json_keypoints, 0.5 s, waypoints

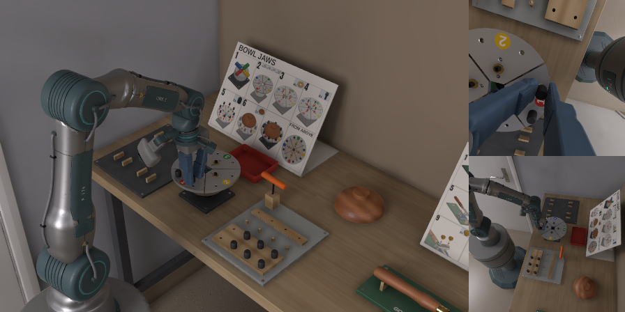R 396 -223 121, 1 0 -100, -74 67 -1, 16. Base. Camera -977 -443 1202, 81 6 -59, 6 -100 -1
{"arm": {"points": [395.3, -222.9, 240.9, 409.7, -235.2, 121.1, 383.0, -211.2, 120.8]}, "base": [0.0, 0.0, 0.000]}

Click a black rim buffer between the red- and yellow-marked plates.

{"arm": {"points": [399.5, -229.4, 233.4, 404.8, -232.0, 113.1, 389.9, -218.7, 113.8]}, "base": [0.2, 0.0, 0.000]}
